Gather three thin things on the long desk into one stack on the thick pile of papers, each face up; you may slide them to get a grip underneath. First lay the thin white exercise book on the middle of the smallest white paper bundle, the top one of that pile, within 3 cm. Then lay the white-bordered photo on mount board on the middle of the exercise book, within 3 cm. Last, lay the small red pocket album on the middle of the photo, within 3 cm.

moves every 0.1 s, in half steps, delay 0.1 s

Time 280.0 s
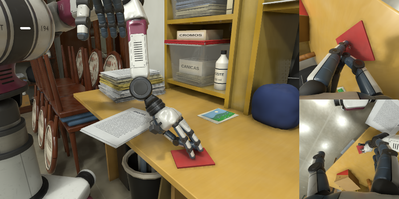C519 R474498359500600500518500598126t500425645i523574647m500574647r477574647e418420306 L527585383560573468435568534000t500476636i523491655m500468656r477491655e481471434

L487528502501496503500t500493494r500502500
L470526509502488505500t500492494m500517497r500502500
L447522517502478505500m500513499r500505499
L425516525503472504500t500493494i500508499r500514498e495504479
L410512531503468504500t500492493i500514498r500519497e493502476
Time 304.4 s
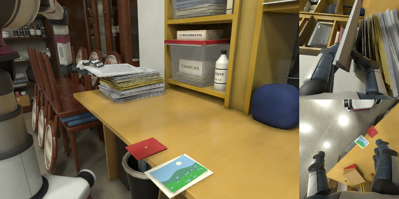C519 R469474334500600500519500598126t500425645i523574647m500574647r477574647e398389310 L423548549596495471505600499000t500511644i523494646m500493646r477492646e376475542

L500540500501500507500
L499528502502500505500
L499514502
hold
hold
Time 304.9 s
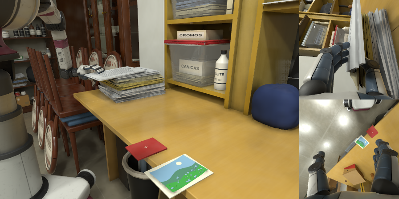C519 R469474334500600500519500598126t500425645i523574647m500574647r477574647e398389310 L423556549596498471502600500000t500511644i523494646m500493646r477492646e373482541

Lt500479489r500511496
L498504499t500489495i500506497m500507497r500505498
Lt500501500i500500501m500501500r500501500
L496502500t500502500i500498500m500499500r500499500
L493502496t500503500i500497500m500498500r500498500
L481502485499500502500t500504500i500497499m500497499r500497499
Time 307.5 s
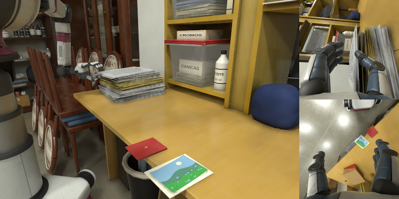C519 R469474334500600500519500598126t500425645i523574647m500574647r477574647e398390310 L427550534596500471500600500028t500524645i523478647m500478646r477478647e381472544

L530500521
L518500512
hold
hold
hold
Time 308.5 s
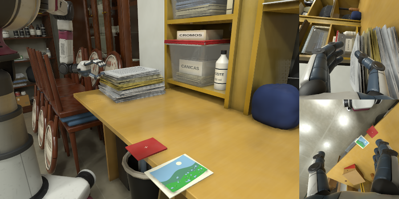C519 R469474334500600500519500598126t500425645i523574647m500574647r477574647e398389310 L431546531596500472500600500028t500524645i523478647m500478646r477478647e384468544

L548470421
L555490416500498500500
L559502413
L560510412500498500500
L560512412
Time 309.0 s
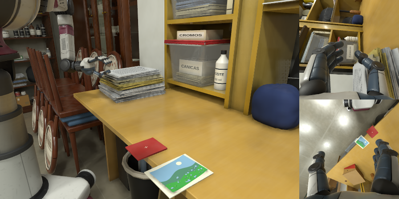C519 R469474334500600500519500598126t500425645i523574647m500574647r477574647e398389310 L444541509596500473500600500028t500524645i523478647m500478646r477478647e384463544

L560512410498498499500
L560510412500498500500e664550475
L557512413502498501500e669548458
L551516407e639558446
L545516404500498500500e609560441
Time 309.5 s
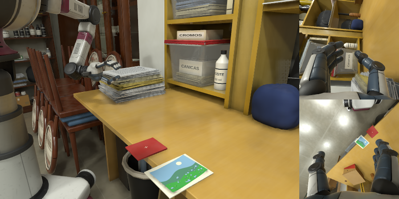C519 R470474334500600500518500598126t500425645i523574647m500574647r477574647e398389310 L460544485597500476500600500028t500524645i523478647m500478646r477478647e418476539

L543516405
L539516403500498500500e563560443
L536518401e541562450
L531518401499498502500e533564447
L529520402e529564443
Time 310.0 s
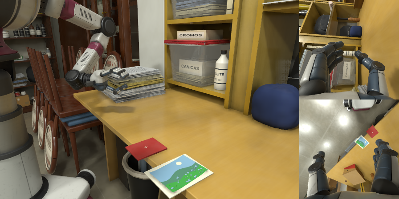C519 R469474334500600500519500598126t500425645i523574647m500574647r477574647e398389310 L471549458597500478500600500028t500524645i523478647m500478646r477478647e440492523

L523520399e525564438
L520520397500500500500e517566436
L514522398500498500500e519564428
L512524399e521558420
L513522398e507558424
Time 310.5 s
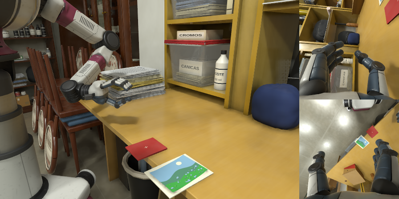C519 R469474334500600500519500598126t500425645i523574647m500574647r477574647e398389310 L476555431598499480500600499028t500524645i523478647m500478646r477478647e447511506

L513522398e499556427
L512524399501500503500e501548419
L513524398e503540411
L513522398500500500500e502534408
L511524397500500500500e499532406
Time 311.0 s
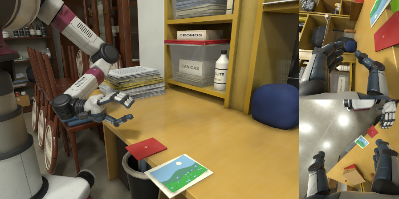C519 R469474334500600500519500598126t500425645i523574647m500574647r477574647e398389310 L480561403598500481500600500028t500524645i523478647m500478646r477478647e448525483

L511524397e493528405
L512526399501500503500e487522406
L511538408e479522409
L511556417499500502500
L510576435
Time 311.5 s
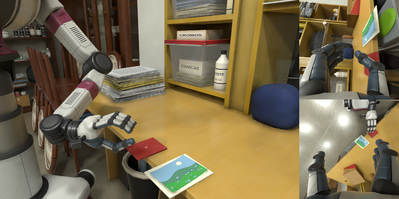C519 R469474334500600500519500598126t500425645i523574647m500574647r477574647e398389310 L483570376598499482500600500028t500524645i523478647m500478646r477478647e445532457

L506590455
L504582472
L503562481
L503538490
hold
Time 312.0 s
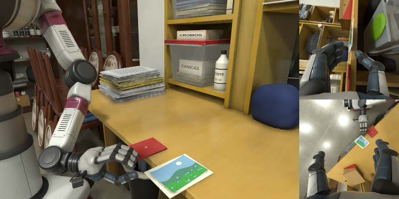C519 R469474334500600500519500598126t500425645i523574647m500574647r477574647e398389310 L484589366598499482501600499028t500524645i523478647m500478646r477478647e433537437

hold
L500500500502500501500
L500500500
Lt500499500i500502500m500501500r500502500
L512500500t500495500i500506500m500504500r500506500
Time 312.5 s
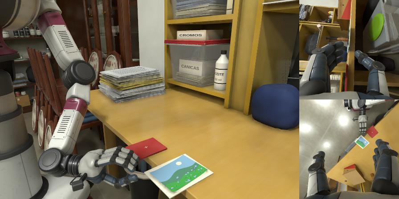C519 R469474334500600500519500598126t500425645i523574647m500574647r477574647e398389310 L484590366598500482500600500028t500524645i523478647m500478646r477478647e432537436

L524500497
L535500494i500506500m500504500r500506500
L539500492t500495500i500506500m500504500r500506500
L541500492i500506500m500504500r500506500
L542502493t500496500i500506499m500504500r500506499
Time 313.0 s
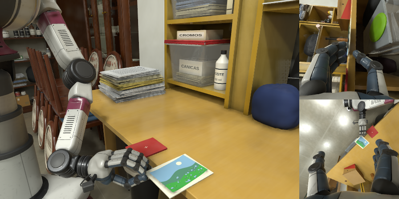C519 R469474334500600500519500598126t500425645i523574647m500574647r477574647e398389310 L492590364598500482500600500017t500518645i523486647m500483646r477486647e433536434

L538500493t500495500i500506499m500504500r500506499
L532500495i500505500m500504500r500506500
L520502497t500495500i500505500m500504500
L508500498t500495500i500504500m500504500r500499500
L503484499m500505500
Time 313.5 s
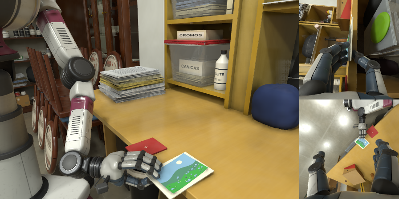C519 R469474334500600500519500598126t500425645i523574647m500574647r477574647e398389310 L500590363598500482500600500006t500512645i523493647m500489646r477491647e433534429

L501458503t500501500i500501500
L504432518t500501500m500505500
L508416539t500497499i500502499m500501500r500502499e566476588
L511418563t500487494i500506497m500505497r500507497e559474601
L509430580t500478489i500511495m500509495r500512495e548472604
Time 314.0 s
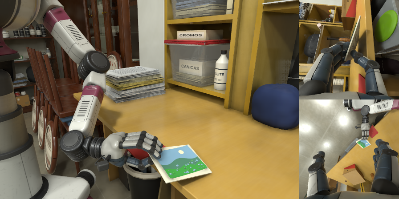C519 R469474334500600500519500598126t500425645i523574647m500574647r477574647e398389310 L501575368598501482499600500001t500511645i523494647m500493647r477490646e445530442

L506450576t500475485i500514493m500512493r500514494
L504468564t500476487
L502484538r500512495
L501496514t500477487m500511495
hold
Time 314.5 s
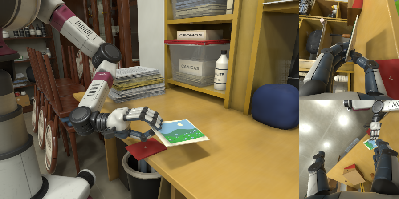C519 R469474334500600500519500598126t500425645i523574647m500574647r477574647e398389310 L502565384598501482499600500000t500508644i523495646m500493646r477492646e454524462

L500500500
hold
L496496516
L492488539499498502500
L489480567500496504500e503486565
L484476587502496505500e500480584
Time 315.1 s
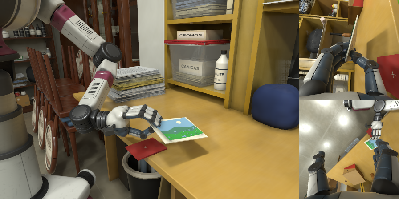C519 R469474334500600500519500598126t500425645i523574647m500574647r477574647e398389310 L502564388598501482499600500000t500508644i523495646m500493646r477492646e454523466

L483472598502496505500e498472592
L482470600500494504500e495466593
L481470601500494504500e489464592
L481470601500494504500e482460591
L481470601501494507500e478456591
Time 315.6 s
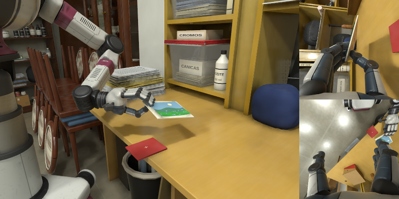C519 R469474334500600500519500598126t500425645i523574647m500574647r477574647e398389310 L497557414599507486493600500000t500508644i523495646m500493646r477492646e453515491

L482472600501494507500e472452589
L482472600500496504500e465448586
L484470601500496504500e459444584
L481470601502494505500e451442582
L482470600502494505500e441438579
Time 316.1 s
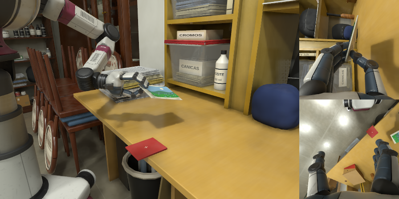C519 R469474334500600500519500598126t500425645i523574647m500574647r477574647e398389310 L492549441599513490487599500000t500508644i523495646m500493646r477492646e445501515

L482470600500494504500
L481472601500494504500
L481472601501496507500
L482472600501496507500
L479472600501494507500
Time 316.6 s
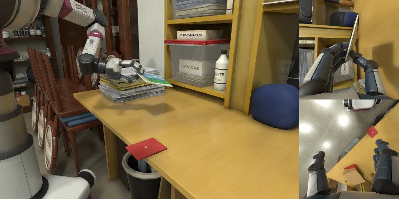C519 R469474334500600500519500598126t500425645i523574647m500574647r477574647e398389310 L487541469598520495480598500000t500508644i523495646m500493646r477492646e426482535

L479472600500494509500
L479472600500494509500
L478472602500494512500e387424511
L478474602500492512500e394430502
L477474601500492513500e397432492
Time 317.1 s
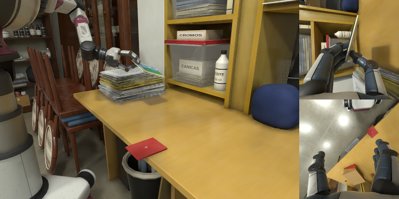C519 R469474334500600500519500598126t500425645i523574647m500574647r477574647e398389310 L482534496596528500472596499000t500508644i523495646m500493646r477492646e395461544

L477474601500492513500e406436485
L477476601499494515500e418442478
L477476601499492515500
L475478600499492518500
L475478600499492518500
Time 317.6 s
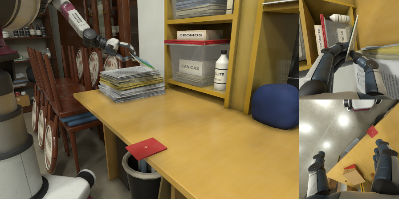C519 R469474334500600500519500598126t500425645i523574647m500574647r477574647e398389310 L476527524591541506459591496000t500508644i523495646m500493646r477492646e372445540

L475476600499492515500
L475478600499492515500
L473482599499492518500t500478488i500515493r500513494
L470504577499492515500
L461532547500494509500
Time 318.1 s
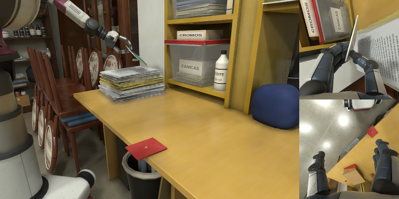C519 R469474334500600500519500598126t500425645i523574647m500574647r477574647e398389310 L469522551583555512445583492000t500508644i523495646m500493646r477492646e360439534

L459552521
L461560504
L468558496
L475554496
L480550496
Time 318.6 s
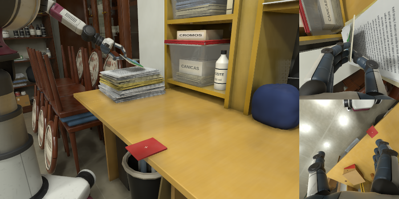C519 R469474334500600500519500598126t500425645i523574647m500574647r477574647e398389310 L459534557580558514443582490000t500509645i523496646m500494645r477493645e351452533

L481546497499500502500
L483544498498500504500t500476485i500513493m500509496r500511495
L484540496
L489528496
Lr500510497
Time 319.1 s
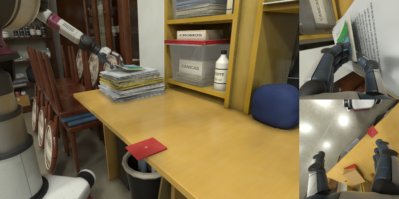C519 R469474334500600500519500598126t500425645i523574647m500574647r477574647e398389310 L454546556580558514443581490000t500511645i523495646m500494645r477493645e347463532

hold
hold
L502500505498502517500t500476487i500513495m500508497r500509497
L505498507496502528500t500489495i500506498m500504499r500504499
L510502503493500535500t500501500i500500501m500499500r500500499
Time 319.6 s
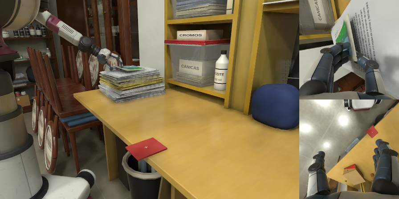C519 R469474334500600500519500598126t500425645i523574647m500574647r477574647e398389310 L453547556579560514441580490000t500511646i523495646m500494645r477493645e348462533

L511506501491498541500t500501500i500499500m500499500r500499500
L505508498491500541500t500501499i500499499m500498499r500498499
L492508493493500535500t500499498i500499498m500498499r500498499
L462504491495500522500t500502497i500493498m500493499r500493499
L437498486498500512500t500504496i500491498m500490499r500489500
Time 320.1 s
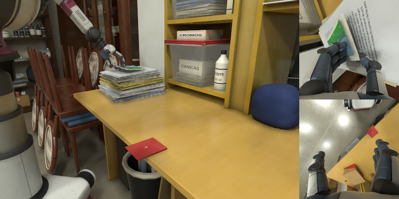C519 R470474334500600500519500598126t500425645i523574647m500574647r477574647e398389310 L454547557559580510421560487017t500521648i523486647m500486646r477486646e374436538

L436478476i500491499m500490500r500488501
L449460468i500494500m500493501r500493501
L473454467t500501500i500499501m500499501r500499501
L489460474r500502501
L499476486t500499501
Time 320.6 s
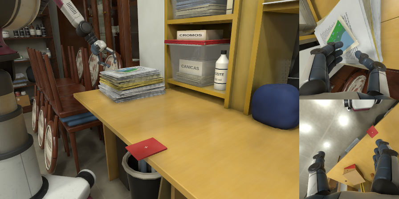C519 R469474334500600500519500598126t500425645i523574647m500574647r477574647e398389310 L440540550555583510418556486031t500524644i523477646m500476646r477475646e366426531

Lr500502500
hold
L500500500
L502500496
L511504479499502493500
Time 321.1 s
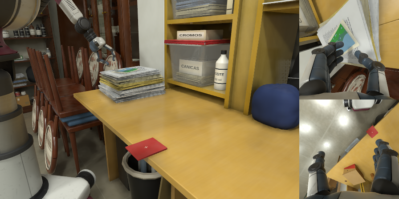C519 R469474334500600500519500598126t500425645i523574647m500574647r477574647e398389310 L440537548555583510418556486028t500524645i523478647m500478646r477478647e366422529

L524508456500504487500
L536512431502504480500
L543514412501504473500
L549514406500506470500
L550514404502506471500
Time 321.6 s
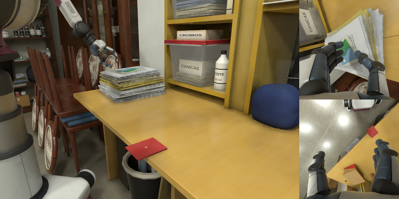C519 R469474334500600500519500598126t500425645i523574647m500574647r477574647e398389310 L447539534566574508427567489028t500524645i523478647m500478646r477478647e369427533

L548516403502506471500
L546518402502506471500
L543518400502506471500
L538518400501506473500
L535520398502506476500
